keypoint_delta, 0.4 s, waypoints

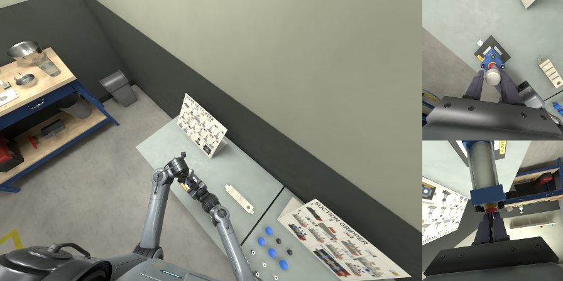R -134 847 159, -63 42 66, -72 0 -69, 11. L -137 797 160, 0 100 0, 98 0 -18, 39. Base. Head 15 64. Camera 1031, 0 90 44, 100 0 0

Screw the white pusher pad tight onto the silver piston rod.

R500499500492500493508500508 L500500501492500543508500458 E500500
